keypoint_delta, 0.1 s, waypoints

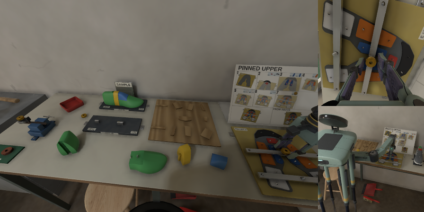R 509 442 268, 0 100 0, -10 0 100, 35. Base. Camera 490, 0 63 77, 100 0 0

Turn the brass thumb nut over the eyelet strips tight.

R500501500517500505485500496 B500500500
